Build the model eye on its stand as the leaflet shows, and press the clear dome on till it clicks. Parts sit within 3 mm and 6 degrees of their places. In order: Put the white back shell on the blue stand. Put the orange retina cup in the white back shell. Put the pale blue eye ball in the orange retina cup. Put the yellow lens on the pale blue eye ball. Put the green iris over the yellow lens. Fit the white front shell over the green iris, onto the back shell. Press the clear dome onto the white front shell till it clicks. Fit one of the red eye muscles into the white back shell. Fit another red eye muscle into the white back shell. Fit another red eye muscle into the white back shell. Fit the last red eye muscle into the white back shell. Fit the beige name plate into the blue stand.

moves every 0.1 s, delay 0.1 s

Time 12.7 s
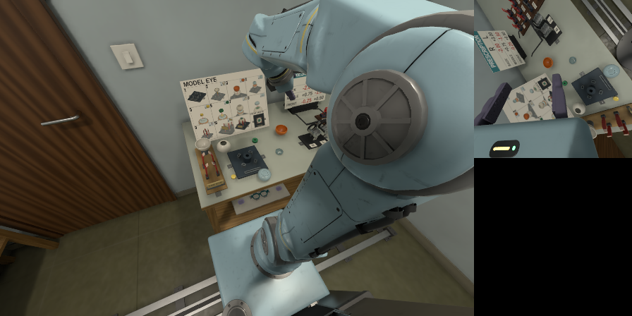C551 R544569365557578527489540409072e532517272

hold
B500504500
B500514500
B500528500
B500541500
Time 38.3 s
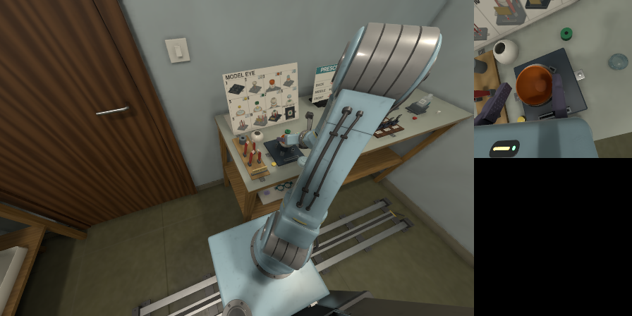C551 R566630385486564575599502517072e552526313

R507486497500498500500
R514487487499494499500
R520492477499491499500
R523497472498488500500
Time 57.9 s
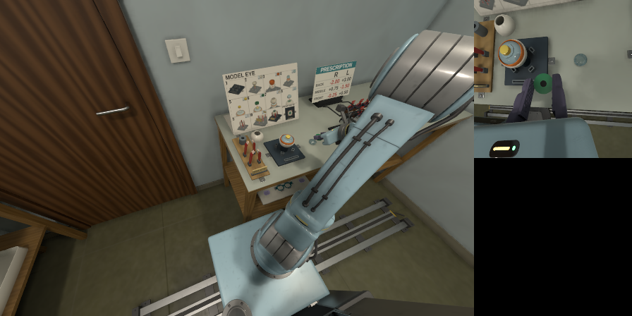C551 R584620376464568563587501549030e562526304

R449505509
R458504509
R470502506
R484501504
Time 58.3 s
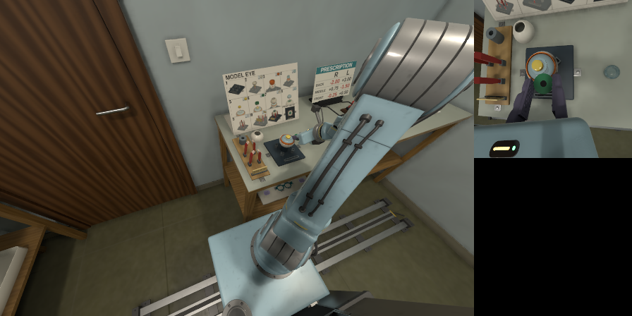C551 R567621379464569563587501549030e556524304

R493501503
R498500501
hold
hold
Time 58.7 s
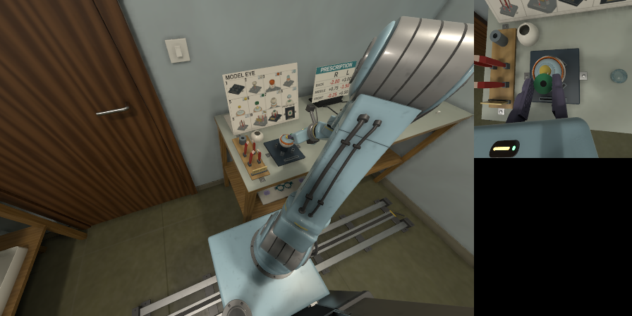C551 R564621380464568563587501549030e554523304

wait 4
R496503508
R492506515e506505509
R492506514
R496504507
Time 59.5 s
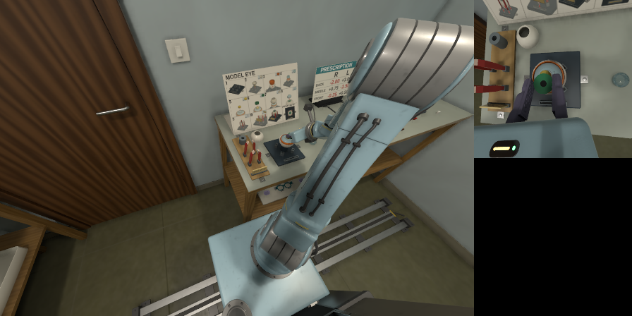C551 R562623383463569563587502549030e556524306

R498506503
R500508501
R500505500
R500502499
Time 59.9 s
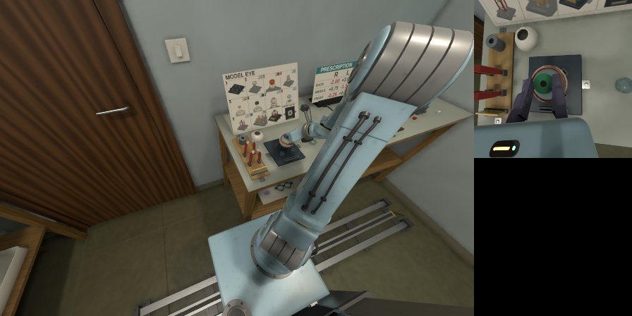C551 R561625386464568563587501549030e557526309

hold
hold
R500500500500499500510
hold
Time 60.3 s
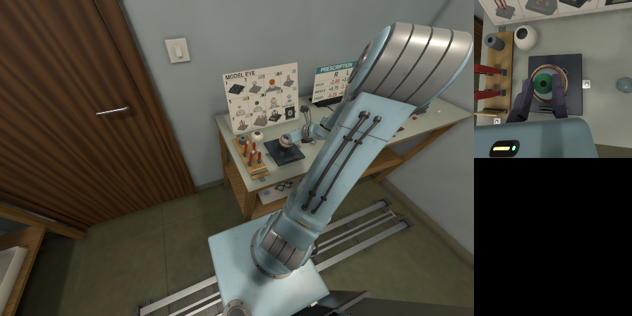C551 R561626385464568563587501549030e557526309

hold
hold
hold
hold
R501492503
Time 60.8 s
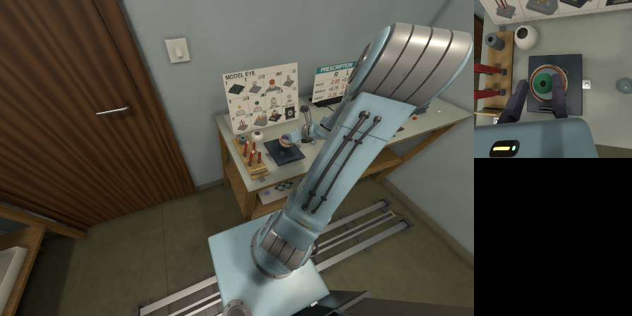C551 R561626385463568563587501550040e557526309

R499484507500498500500
R489486515500493500500
R478492525500489500500
R473498529500486500500
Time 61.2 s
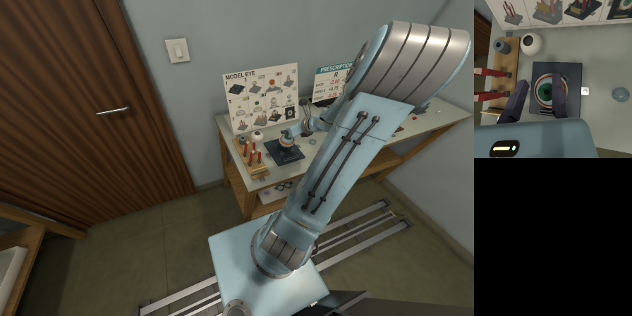C551 R558621390459569560583501556040e556525309

R472500528500483500532
R474502526500482500500
R476505524500482501500
R478511522500483501500
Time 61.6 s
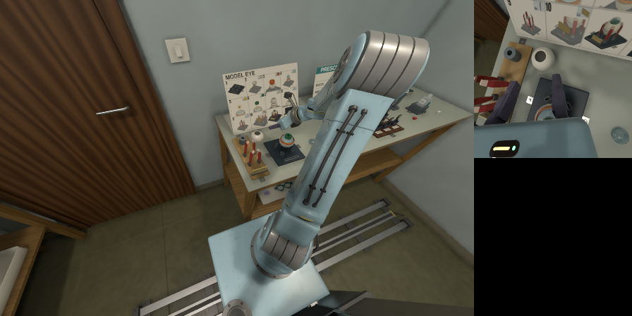C551 R546621402445569547566502575062e557530319

R479519521500483500500
R479525521501482500500
R480528520501484500500
R484525516500489500500
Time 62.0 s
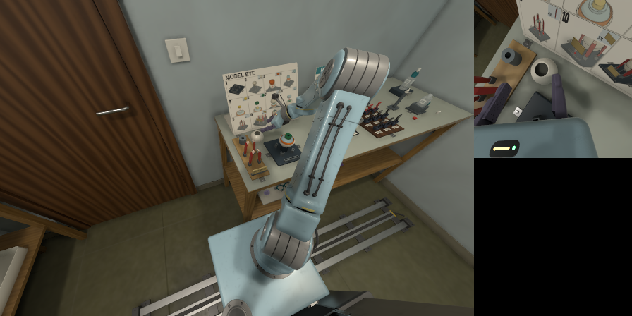C551 R536632413433568530542501591072e560543337

R487520512500493500500
R493512507500497500500
R497505503500499500500
hold
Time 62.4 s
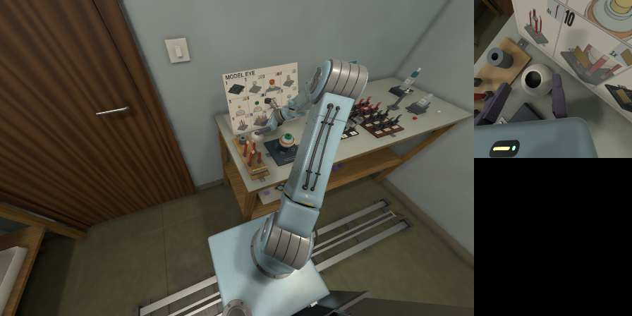C551 R532638416431568525535502594072e560548343

hold
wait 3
R497509498
R495518496
R495523497
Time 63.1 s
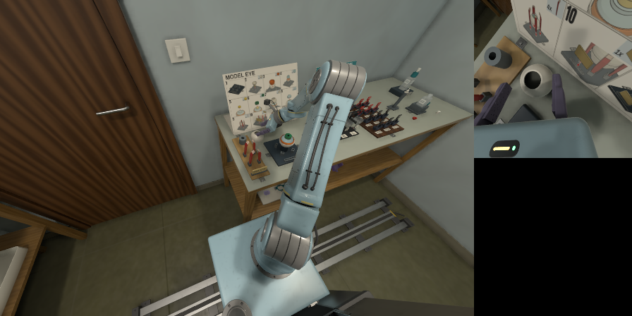C551 R532640416431568525535502594072e560549344

R497522498
R499517499
R500511499
R500506499
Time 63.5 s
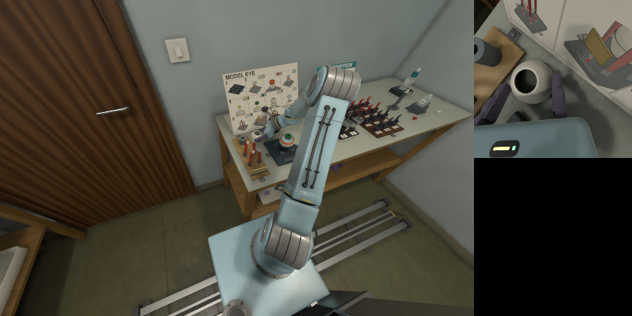C551 R530649415431568525535502594072e561553348

hold
hold
R500500500500500500494
hold
hold
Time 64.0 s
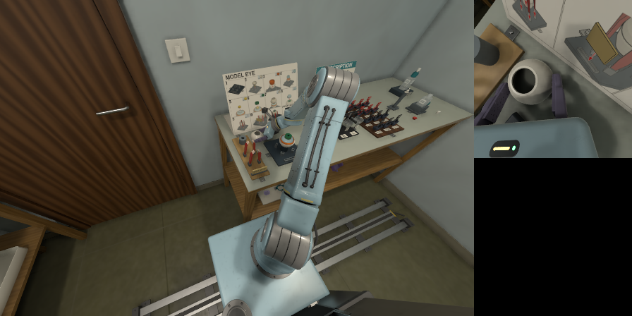C551 R530650415431568525535502594071e561554348

R500500500500500500504
hold
hold
R503487498500502500500
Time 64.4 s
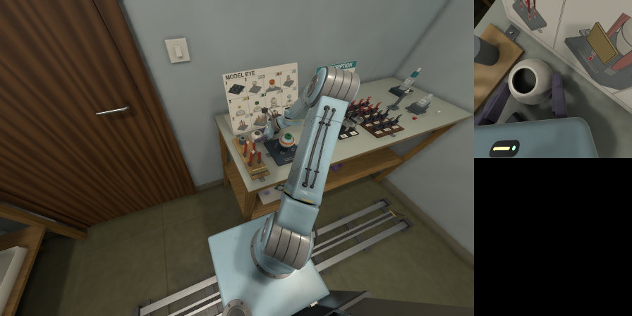C551 R530650415431568525535502594070e561554348

R507474496500505500500
R512465491500510500500
R517464487500515500500
R519465485500517500500
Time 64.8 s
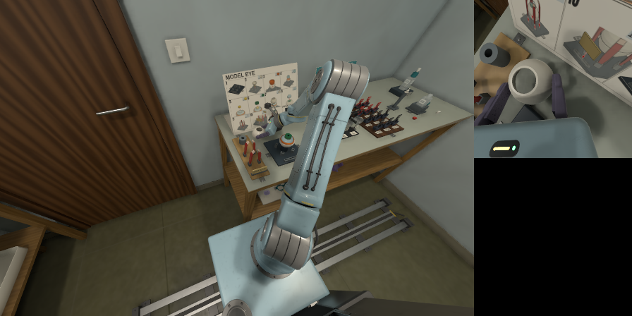C551 R533640413433568530543502590070e560546341

R518470485500517500500
R518474485500517500500
R520475483500517500500
R522479481500517500500
